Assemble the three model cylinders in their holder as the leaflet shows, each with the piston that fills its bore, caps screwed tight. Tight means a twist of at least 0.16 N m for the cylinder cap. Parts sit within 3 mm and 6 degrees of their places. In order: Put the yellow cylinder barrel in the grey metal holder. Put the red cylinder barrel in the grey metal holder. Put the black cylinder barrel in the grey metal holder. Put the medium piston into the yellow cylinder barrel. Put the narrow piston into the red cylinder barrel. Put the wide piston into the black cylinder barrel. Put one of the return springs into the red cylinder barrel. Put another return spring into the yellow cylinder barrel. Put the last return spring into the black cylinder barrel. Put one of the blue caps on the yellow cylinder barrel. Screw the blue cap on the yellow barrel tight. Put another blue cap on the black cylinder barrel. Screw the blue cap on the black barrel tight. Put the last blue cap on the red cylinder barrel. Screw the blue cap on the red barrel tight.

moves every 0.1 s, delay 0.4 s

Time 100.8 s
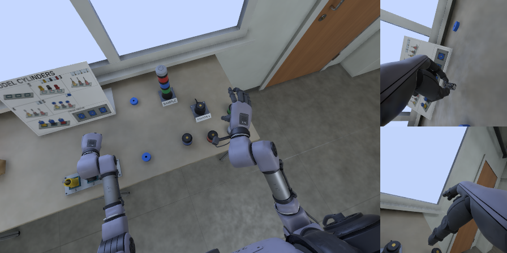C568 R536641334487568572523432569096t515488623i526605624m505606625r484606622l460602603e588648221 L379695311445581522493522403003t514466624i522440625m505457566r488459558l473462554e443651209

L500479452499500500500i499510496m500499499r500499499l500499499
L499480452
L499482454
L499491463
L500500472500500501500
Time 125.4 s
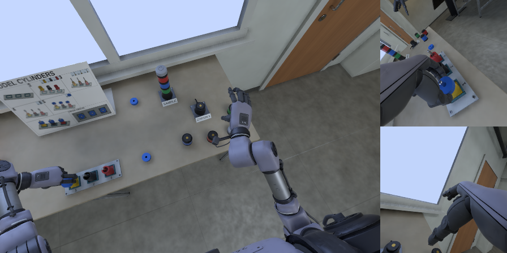C568 R536641334487568572523432569096t515488623i526605624m505606625r484606622l460602603e588648221 L359693263499600499407499464041t514482624i523425625m505426625r488457556l472460551e396625212

L501500500502447500500t500501500r500501506l500501505
L501499501502449500500r500500504l500501504
L501499502502451500500r500500503l500501504
L500500502501450501500l500501502
L500500501501447501500
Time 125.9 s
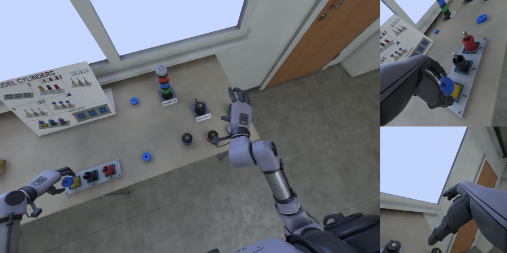C568 R536641334487568572523432569096t515488623i526605624m505606625r484606622l460602603e588648221 L359693262500600498480498402052t515487624i524419625m505420625r489460562l473461555e395625178

L500500500500445502500
L499500501500444502500
L499500501500442501500
L499500501499443501500
L499500500498444501500
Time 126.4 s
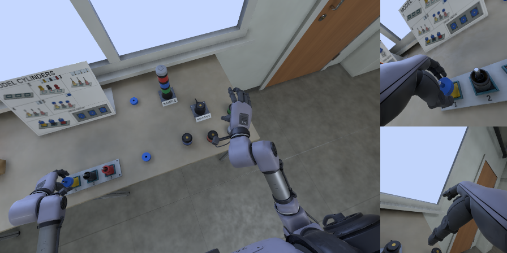C568 R536641334487568572523432569096t515488623i526605624m505606625r484606622l460602603e588648221 L359693263502600500564499423052t515487624i524420625m505420625r489460566l473462559e409635170

L500500501498444501500
L500500501498443501500
L499499500499443500500
L499499500499443500500
L500499499498453500500
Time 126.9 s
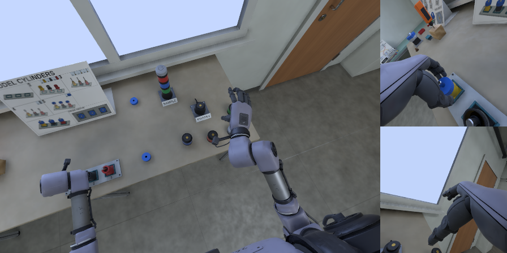C568 R536641334487568572523432569096t515488623i526605624m505606625r484606622l460602603e588648221 L359693263501600501599499514052t515487624i524420625m505420625r489460566l473462559e426647192

L501498500498474500500
hold
L500500499499499500500
hold
hold
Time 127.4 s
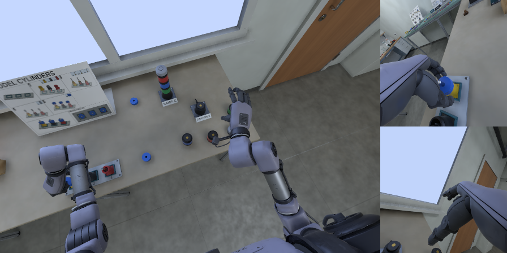C568 R536641334487568572523432569096t515488623i526605624m505606625r484606622l460602603e588648221 L359693263500600501549499587052t515487624i524420625m505420625r489460566l473462559e423642219

L500500500
hold
L501501500
hold
hold
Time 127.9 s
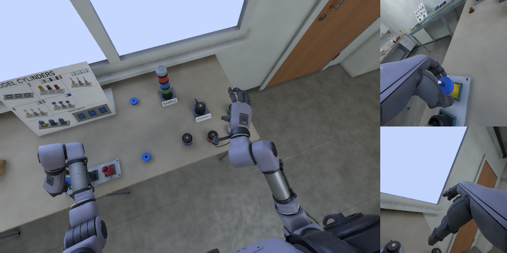C568 R536641334487568572523432569096t515488623i526605624m505606625r484606622l460602603e588648221 L359693263500600500547500588052t515487624i524420625m505420625r489460566l473462559e423641222

hold
Lt500497500i500503500m500503500
L499500500500501500500t500495500i500505500m500505500
L499500500500502500500m500505500
L500500499500503500500t500496500i500505500m500505500
L500500499500505500500t500496500i500505500m500505500
L500500500500511500500m500505500
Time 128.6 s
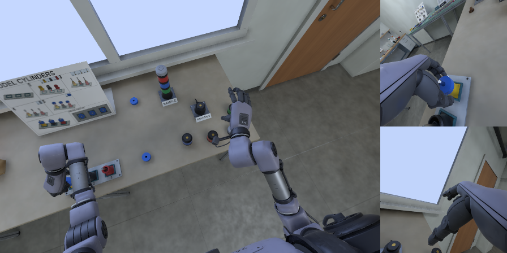C568 R536641334487568572523432569096t515488623i526605624m505606625r484606622l460602603e588648221 L359693263500600500547500588050t515486624i523421625m505421625r489460566l473462559e423641222

L500500501500529500500t500501500i500501500m500501500
L501501501500546500500t500492499i500503500m500503499r500500499l500500499
L502502499500555500500t501483497i499507499m500507498r500500497l500500498
L501502500500556500500t501479496i499511498m500510497l500500497
L500501501501556500500r500500497
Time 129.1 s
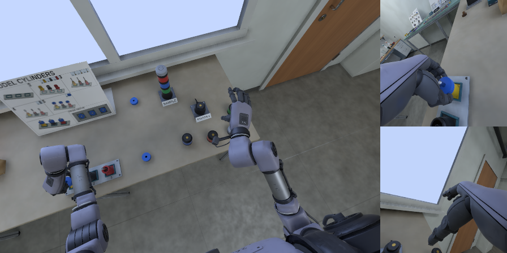C568 R536641334487568572523432569096t515488623i526605624m505606625r484606622l460602603e588648221 L359693263500600500559500581040t515482624i523426625m505427626r489460566l473462559e424643219

L501501500501557500500t502480495i499514497m500512496r500500497l500500498
L501502499501558500500l500500498
L501501500501558499500r500500497l500500498
L501501501501558499500t503479495m500510497r500499497l500500498
L501501501501557499500
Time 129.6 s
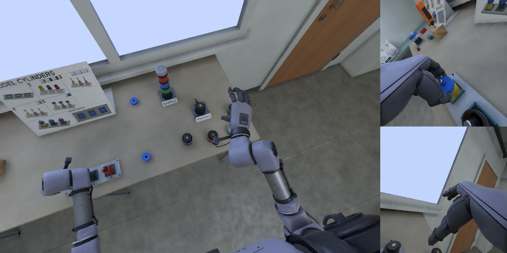C568 R536641334487568572523432569096t515488623i526605624m505606625r484606622l460602603e588648221 L359693263500600499600500497037t514479624i523426625m505428625r489460562l473462556e426648194

L501501500501554499500i499512498r500499498l500499498
L501501500501550498500
L501502499500549498500r500499498l500499498
L500502499500550499500
L501501499500551499500
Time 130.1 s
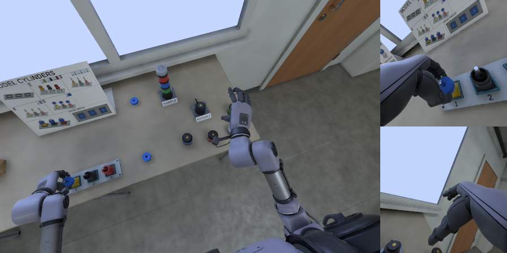C568 R542639330487568572524432569096t515488623i526605624m505606625r484606622l460602603e593647216 L365692260499600499549500413037t514480624i523427625m505429625r488459558l473462554e415634168

L501501499500553498500r500499499l500499499
L501501499500556499500
L501501500500558499500
L500501500499558500500
L500501500499557500500
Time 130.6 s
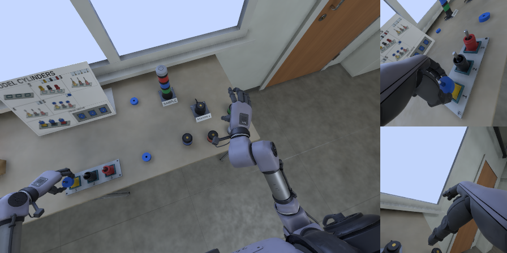C568 R536641334487568572523432569096t515488623i526605624m505606625r484606622l460602603e588648221 L359693262499600499463499407037t515480624i523427626m505429625r488458556l473461551e396625176

L501501499498547499500
L502500499498526499500
hold
L501501499
hold
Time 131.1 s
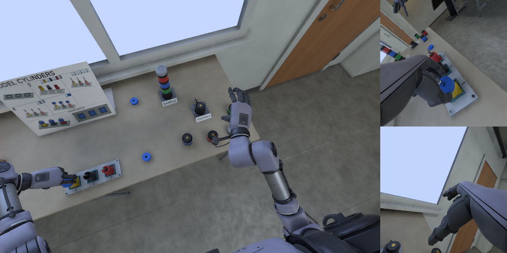C568 R536641334487568572523431569096t515488623i526605624m505606625r484606622l460602603e588648221 L359694263500600502402500482037t515480624i523427626m505429625r488457555l472460551e395625211

hold
hold
L501500499t501489498i500506499m500505499
L501499499500498500500t501500500i500501500m500501500
L501499499500494500500t500501500i500499500m500499500
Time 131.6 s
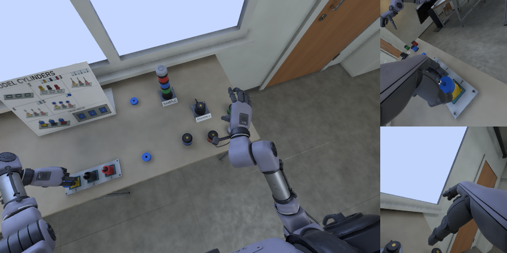C568 R536641334487568572523432569096t515488623i526605624m505606625r484606622l460602603e588648221 L359693263500600500400500495037t515480624i523427626m505429625r488457555l472460551e397623222

L500499500500488500500
L499500500500472501500t500499500i500499500m500499500
L499500499500455501500t501500500i500498500m500498500
L500500497500445500500t501504500i501494500m500495500r500500501
L501500499501442499500t500506500i501493500m500492500r500502505l500501504
L501500501502443499500t499504500i500495500m500492500r500503506l500502506
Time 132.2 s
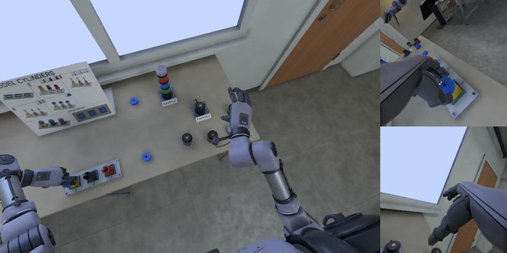C568 R536641334487568572523432569096t515488623i526605624m505606625r484606622l460602603e588648221 L359693263500600500401500486040t515483624i523426626m505428625r488457555l472460551e396624218

L501500501502444500500m500496500r500503507l500502507
L501500500502447500500r500501506
L501499501502449500500i500501500m500501500l500500503
L501499502502450501500
L501499502501451501500
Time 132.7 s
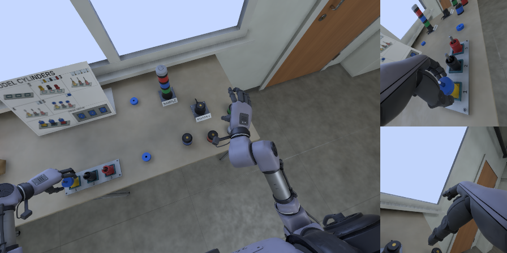C568 R536641334487568572523432569096t515488623i526605624m505606625r484606622l460602603e588648221 L359693262500600498450498413053t515487624i524419626m505420626r488459559l473462554e395626183

L501500502501449501500r500500501
L499500501500446502500
L499500501500443502500
L499500502500443502500
L499499501500441501500
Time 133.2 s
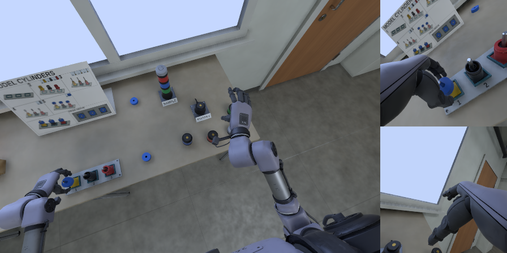C568 R536641334487568572523432569096t515488623i526605624m505606625r484606622l460602603e588648221 L360693262501600499538499407053t515487624i523420626m505419626r489460565l473462559e405631169

L500499501499442501500
L499499501498442501500
L500500501498443501500
L500499501499443500500
L500499500499442500500
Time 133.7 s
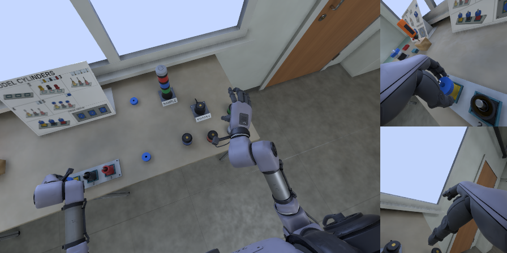C568 R536641334487568572523432569096t515488623i526605624m505606625r484606622l460602603e588648221 L359693263501600501598499481053t515487624i523420626m505419626r489460566l473462559e423646185

L499499500498451500500
L500499500498473500500
hold
L501500499
hold
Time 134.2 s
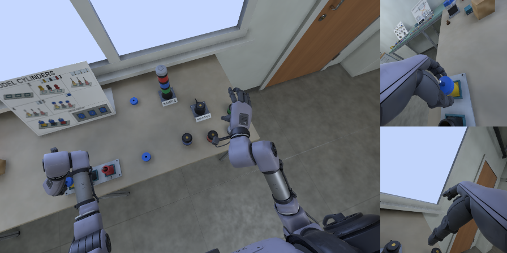C568 R536641334487568572523432569096t515488623i526605624m505606625r484606622l460602603e588648221 L359693263500600502566498575053t515487624i523420626m505419626r489460566l473462559e425644215

hold
hold
L499499501
L499499501
hold
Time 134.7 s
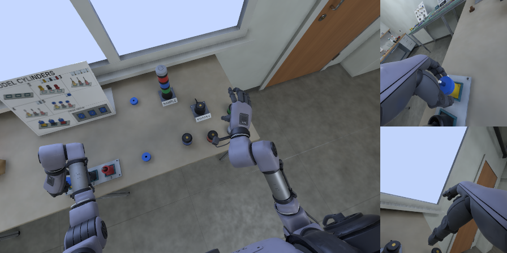C568 R542639330488568572524432569096t515488623i526605624m505606625r484606622l460602603e593647216 L365691260500600500548500588053t515487624i523420626m505419626r489460566l473462559e428640218

hold
Lt500499500i500501500m500501500
L500501500500501500500t500495500i500505500m500505500
L500501500500502500500
L500500500500503500500t500495500i499506500m500505500
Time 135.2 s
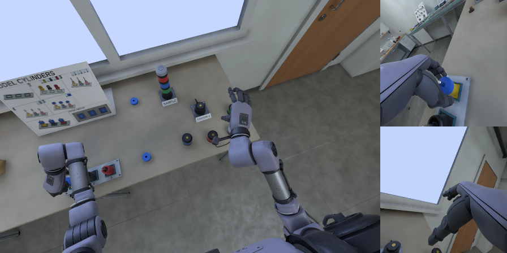C568 R536641334487568572523432569096t515488623i526605624m505606625r484606622l460602603e588648221 L359693263500600500547500588053t515487624i523420626m505419626r489460566l473462559e423641222

L500500500500506500500t500496500i499506500m500505500
L500500500500512500500t500496500i500503500m500506500
L501501500500528500500t500496500i500500499m500501500
L501501500500545500500t500493499i500505499m500503499r500500499
L501502499500555500500t501486497i499510498m500507497r500500497l500500498
L501501499501558500500t501480495i499514497m500512496
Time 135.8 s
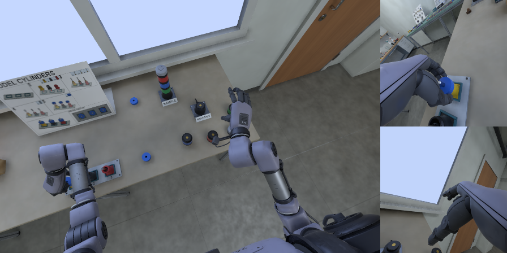C568 R536641334487568572523432569096t515488623i526605624m505606625r484606622l460602603e588648221 L359693263500600500551500586041t515482624i523426626m505425626r489460566l473462559e423642221

L501501500501556500500r500500497l500500497
L501501500501557500500t501479495i499513497m500512497r500500497
L501501500501556500500m500511497l500500498
L501501500501558500500r500500497l500500498
L500501500501557499500
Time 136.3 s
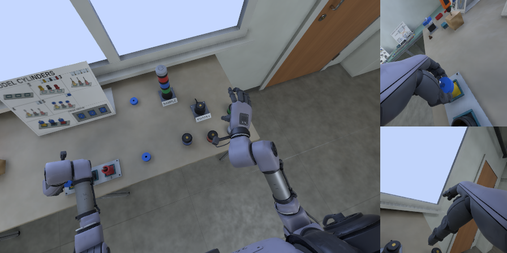C568 R536641334487568572523432569096t515488623i526605624m505606625r484606622l460602603e588648221 L359693263500600500596500526037t515479624i523428625m505427625r489460564l473462558e427648200

L500501499501556499500r500499497l500499498
L500501499501552499500
L500501499501548499500i499511498r500499498l500499498
L499502499500548499500
L499502499500548499500r500499498l500499498
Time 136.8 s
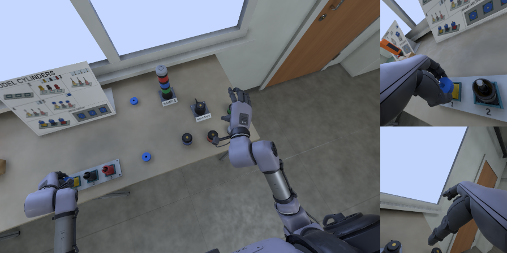C568 R542639330487568572524432569096t515488623i526605624m505606625r484606622l460602603e593647216 L365692260500600499572500431037t515480624i523429625m505427625r489460560l473462555e420638171

L499501500500550498500
L499501500500553498500
L499501500500555499500r500499500l500499499
L499501500500558499500
L499502500499557499500
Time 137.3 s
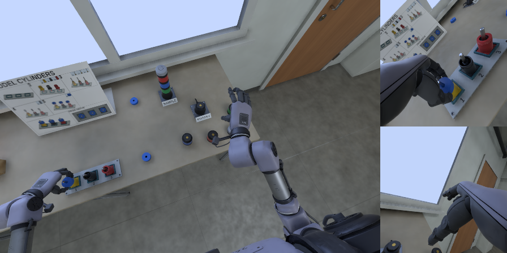C568 R536641334487568572523432569096t515488623i526605624m505606625r484606622l460602603e588648221 L359694263499600499491499400037t515480624i523429625m505428625r488459557l473461552e398626173

L499502501499558499500
L500501501499549499500
L502500501498527499500t499480495i499513497
L502501501498510500500
L500500499500500500500
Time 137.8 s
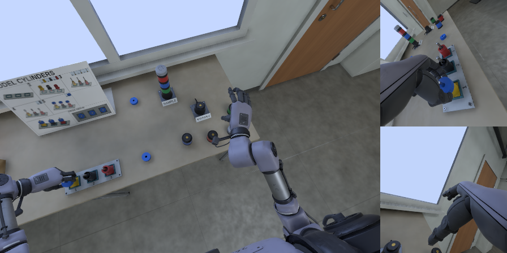C568 R542639330488568572524432569096t515488623i526605624m505606625r484606622l460602603e593647216 L364692259499600501412499452037t516479624i523428625m505427625r488458556l472460551e400625199

L500500500
hold
hold
hold
Lt500481496i499512498
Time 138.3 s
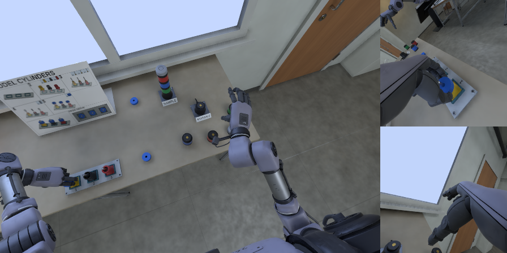C568 R537639329488568572524432569096t515488623i526605624m505606625r484606622l460602603e588646216 L359692259500600501400500495037t516479624i523428625m505427625r488457556l472460551e397621217

L501500501499499500500t500491498i500506499m500505499
L502500502498497500500t500500499i500499500m500500501
L502500502499494499500t500501500m500499500
L501500501500489500500i500499500
L499500500500472501500t500499500i500499500m500499499
L500500499500454500500t500501500i500498500m500498500
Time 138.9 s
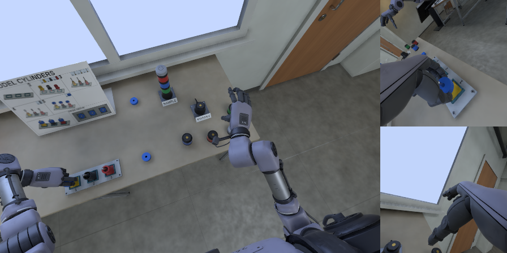C568 R536641334487568572523432569096t515488623i526605624m505606625r484606622l460602603e588648221 L359693262500600501400500494037t515480624i523428626m505427625r488457556l472460551e396623220

L500499498500445499500t500504500i501494500m500495500r500500501l500500501
L501499499501442499500t500506500i501492499m500494500r500501505l500501504
L502500501502444500500t500504500i500495500m500496500l501503505
L501500501502445500500r500501505l501502506
L501500500502447500500i500501500r500501505l500501505
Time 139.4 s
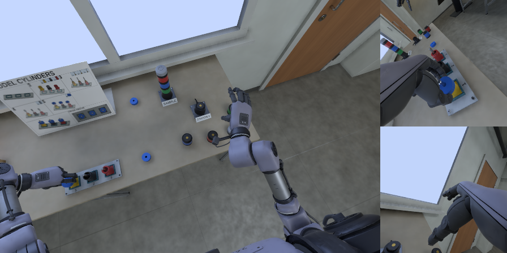C568 R536641334487568572523432569096t515488623i526605624m505606625r484606622l460602603e588648221 L359693263499600499410499457042t515482624i523425626m505425625r488457556l472460551e395626206

L501500501502449500500i500501500
L501499501502450500500r500501503l500500502
L501499502501450501500
L500500502500449501500
L500501501500446501500r500500501
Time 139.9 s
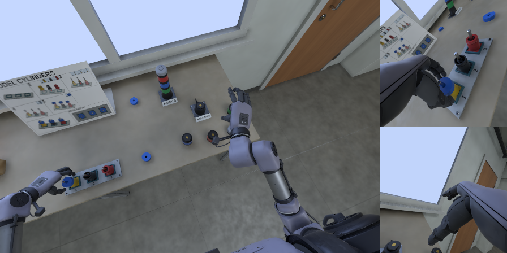C568 R542639330487568572524432569096t515488623i526605624m505606625r484606622l460602603e593647216 L365692259500600498486498401053t515487624i524419625m505420625r489459562l473462557e402624171

L499500501500443501500
L499500501500442502500
L499500501499442502500
L499500500499443501500
L499500500499442501500
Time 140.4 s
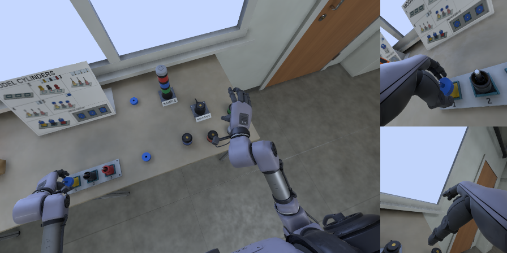C568 R536641334487568572523432569096t515488623i526605624m505606625r484606622l460602603e588648221 L360693263502600500570499428053t515487624i524420625m505420625r489460566l473462559e413638172

L499500501499441500500
L500499501498443500500
L499499500498443500500
L500499500498452500500
L500498500498472500500
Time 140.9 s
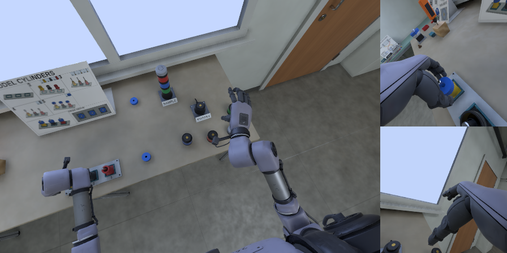C568 R536641334487568572523432569096t515488623i526605624m505606625r484606622l460602603e588648221 L359693263500600502597499523052t515487624i524420625m505420625r489460566l473462559e427648198

L500499499498490500500
hold
hold
L500499501500500500500
hold
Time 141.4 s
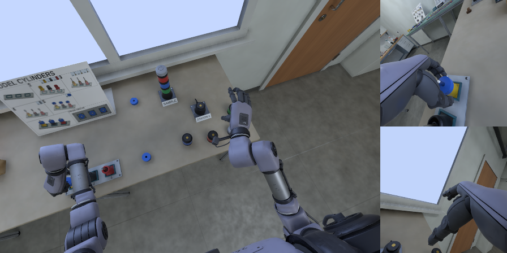C568 R536641334487568572523432569096t515488623i526605624m505606625r484606622l460602603e588648221 L359693263500600501548500588052t515487624i524420625m505420625r489460566l473462559e423642221

hold
L500501500500501500500t500498500i500501500m500501500
Lt500495500i500505500m500505500
L500501500500502500500
L500500500500503500500t500495500i500505500m500505500
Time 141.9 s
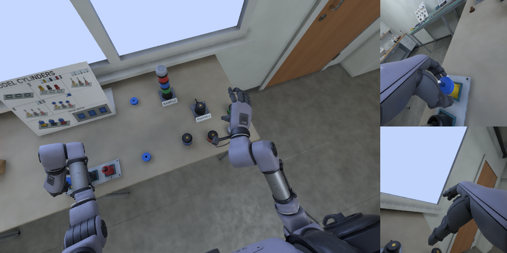C568 R536641334487568572523432569096t515488623i526605624m505606625r484606622l460602603e588648221 L359693263500600500546500589052t515487624i524420625m505420625r489460566l473462559e423641222

L500500500500506500500t500496500i500505500m500505500
L500500500500511500500i500505500m500500499
L501501500500528500500t500497500i500501500m500499500
L501501500501544500500t501492499i500504499m500504499r500500499
L501502499500553500500t501483497i499509498m500510498r500500497l500500497
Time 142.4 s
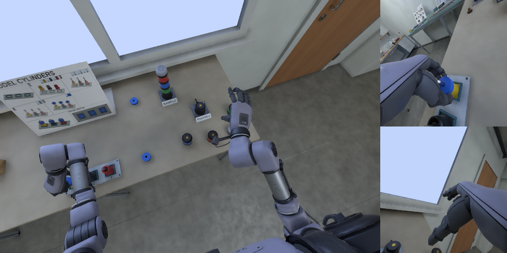C568 R536641334487568572523432569096t515488623i526605624m505606625r484606622l460602603e588648221 L359693263500600500550500587042t515482624i523425625m505425625r489460566l473462559e423642222

L500501500500553500500t502476494i499514497m500514496
L501501500500554500500r500500497
L501501500501555500500t502475493i499513497m500513496r500500497l500500498
L501501500501554500500l500500498
L500501500501555499500r500500497l500500498
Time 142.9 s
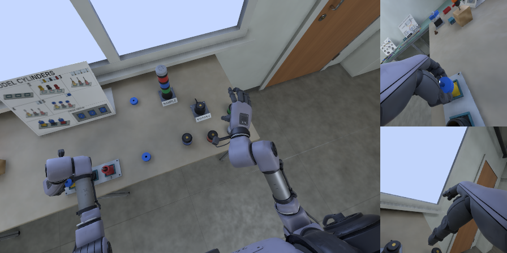C568 R542639330488568572524432569096t515488623i526605624m505606625r484606622l460602603e593647216 L364692260500600500592500539038t515480624i523427625m505426625r489460564l473462558e432645203

L500502500501555499500r500500497l500499498
L500501500501555499500
L500502499501553499500r500499497l500499498
L500502500501551499500
L499502499501551499500
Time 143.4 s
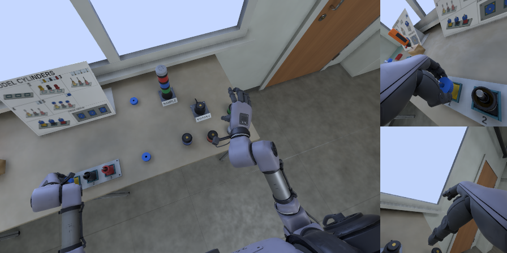C568 R542639330487568572524432569096t515488623i526605624m505606625r484606622l460602603e593647216 L365692260500600499584500446037t515480624i523428625m505427625r489460560l473462554e425642177

L499502499501549499500i499511498m500511497r500499499l500499498
L499501500501543499500
L499501501501535499500
L500502501500530499500
L500502501500527499500
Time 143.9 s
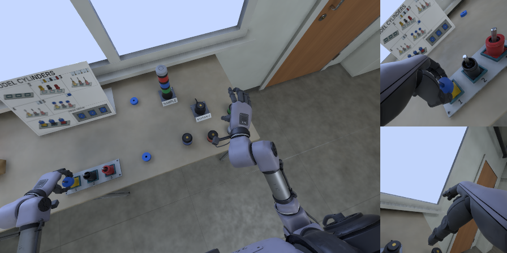C568 R542639330488568572524432569096t515488623i526605624m505606625r484606622l460602603e593647216 L365692260499600499506499400037t515480624i523429625m505428624r488459557l473461552e407627167

L500501501500527499500
L500502501500527499500t499474493r500499500
L500502501500528499500
L501502501500528500500t497474493
L502501500499523500500
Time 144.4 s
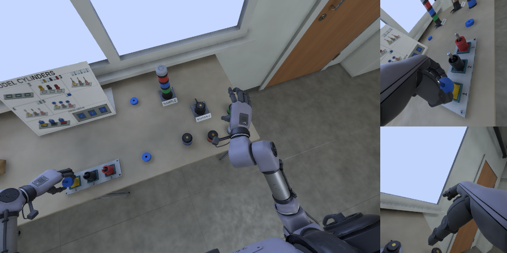C568 R542639330488568572524432569096t515488623i526605624m505606625r484606622l460602603e593647216 L365692259499600500450500414037t517480624i523428625m505428625r488458556l472460551e400624178

L501500500500498500500
hold
hold
hold
hold
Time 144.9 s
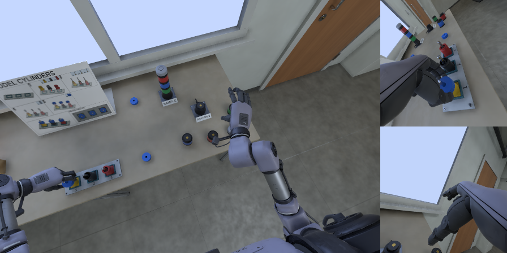C568 R536641334487568572523432569096t515488623i526605624m505606625r484606622l460602603e588648221 L359694263499600500419500441037t518480624i523428625m505430624r488457556l472460551e395627198

L500501500
hold
L501501500500502500500
L501502500499504500500
L501502501499505499500
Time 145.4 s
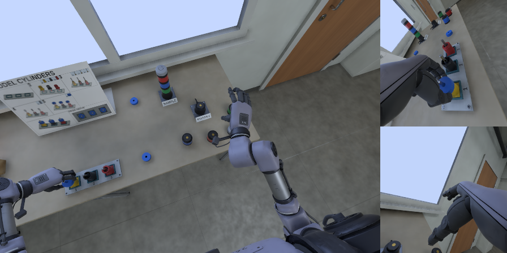C568 R536641334487568572523432569096t515488623i526605624m505606625r484606622l460602603e588648221 L359694263500600501426500433037t515480624i523427625m505428625r488457556l472460551e394627194

L501502501499505499500
L501502500500506500500
L502502500500506500500
L502502500500504500500t497474493i499513497
hold
hold
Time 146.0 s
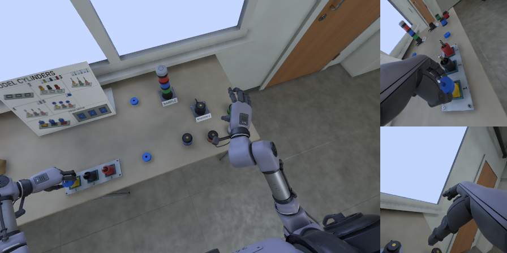C568 R536641334487568572523432569096t515488623i526605624m505606625r484606622l460602603e588648221 L359694263500600500422500437037t516480624i523427625m505429625r488457556l472460551e395627197

L501501500t498485497i500507499m500505499
Lt500499500i500501500m500501500
L501500500t500501500i500499500m500499500
hold
L501499499t499500500i500499500m500499500
L501496499i500499500m500499500
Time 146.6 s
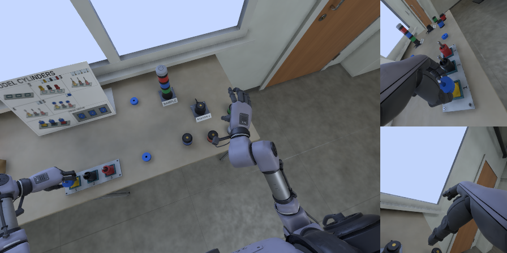C568 R536641334487568572523432569096t515488623i526605624m505606625r484606622l460602603e588648221 L359694263500600500419500441037t517480624i523427625m505429625r488457556l472460551e395627199

L501485500t500503500i500496500m500495500
L502473501t499507500i501492500m500490500r500502504l500501504
L514466506500499500500t499511499i501490500m500487500r500501505l501502505
L530468511t499508500i501491500r500501505l501502506
L546479516500498500500r500501505l500501505
L552491519500497499500i500498500r500501505l500500504
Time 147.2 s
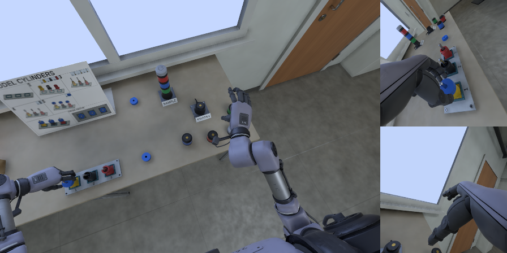C568 R537639330488568572524432569096t515488623i526605624m505606625r484606622l460602603e588646216 L360688259500600500418500442045t516484624i523424625m505425625r488457556l472460551e394624193

L554498521500497499500t500499500r500501504
L554499521500498499500t500499500
L555500520500498500500
L555501520500497500500
L554500520501497499500
